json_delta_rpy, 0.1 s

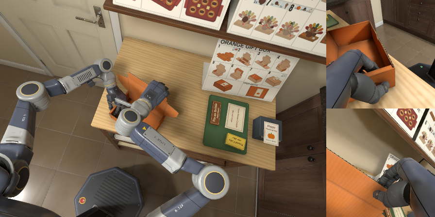R 583 -27 1182, 45 -5 -89, 89 -7 46, 0, tips 16 40 125, 20 53 125, 4 53 125, -13 53 123, -29 55 111. L 479 147 946, -49 -1 -87, 10 99 -7, 3, tips 20 -39 122, 19 -57 127, 4 -58 123, -12 -57 121, -28 -87 110. Base. Camera 269 -149 1876, 35 9 -93, 47 -88 9

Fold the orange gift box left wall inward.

{"right": {"position": {"x": -0.9, "y": 0.2, "z": -1.5}, "rotation": {"roll": -0.6, "pitch": -4.0, "yaw": 0.2}, "middle": {"middle_x": -0.4, "middle_y": 0.4, "middle_z": 1.1}}, "left": {"grip": 0.00}}
